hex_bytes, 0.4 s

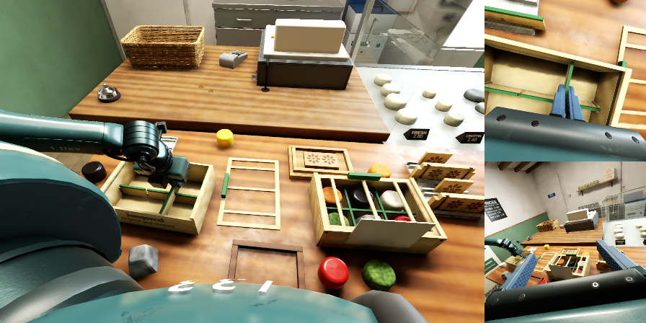R 472 190 51, -36 7 93, 93 5 36, 110. L -174 482 390, 6 95 30, 98 0 -18, 4. Base. Head 30 46. Camera 1399, 0 72 70, 100 0 0

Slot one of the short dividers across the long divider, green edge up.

8008008008008008000007DA80186D800800800FFF800800800800800
